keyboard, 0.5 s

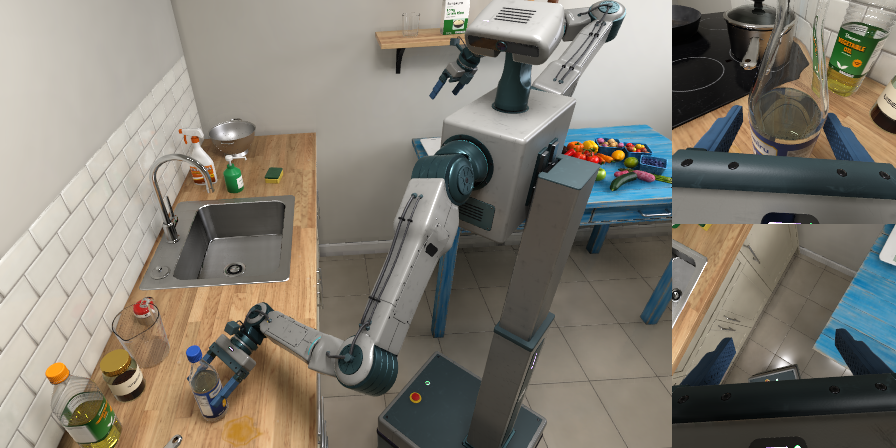R 356 550 1497, -39 87 32, 79 14 60, 110. L -355 908 594, -63 34 -69, -74 0 67, 88. Camera 1008, -3 59 80, 100 5 0

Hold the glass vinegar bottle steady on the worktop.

L> x33
